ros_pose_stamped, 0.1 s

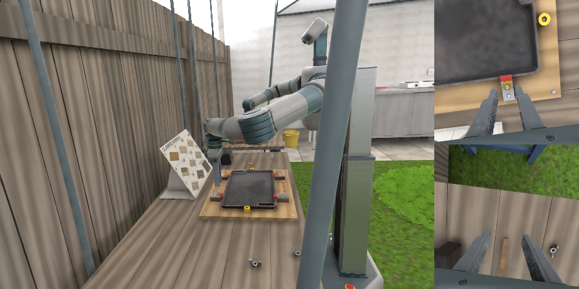R 430 -378 889, 0 0 -100, -100 1 0, 60. L 534 300 890, 0 0 -100, -1 100 0, 34. Base. Camera 299 1376 1372, 20 -94 -27, -98 -18 -8
right_pose: {position: {x: 0.4299, y: -0.3785, z: 0.8888}, orientation: {x: 0.703, y: -0.712, z: 0.000, w: 0.001}}
right_gripper: {position: 0.0596}
left_pose: {position: {x: 0.5343, y: 0.3002, z: 0.8897}, orientation: {x: 0.006, y: -1.000, z: 0.002, w: 0.002}}
left_gripper: {position: 0.0336}
base: {forward: 0.0000, left: 0.0000, turn_left: 0.000}

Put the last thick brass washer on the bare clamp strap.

right_pose: {position: {x: 0.4298, y: -0.3797, z: 0.8882}, orientation: {x: 0.703, y: -0.711, z: 0.001, w: 0.001}}
left_pose: {position: {x: 0.5341, y: 0.2988, z: 0.8903}, orientation: {x: 0.006, y: -1.000, z: 0.002, w: 0.001}}
left_gripper: {position: 0.0341}
base: {forward: 0.0000, left: 0.0046, turn_left: 0.000}
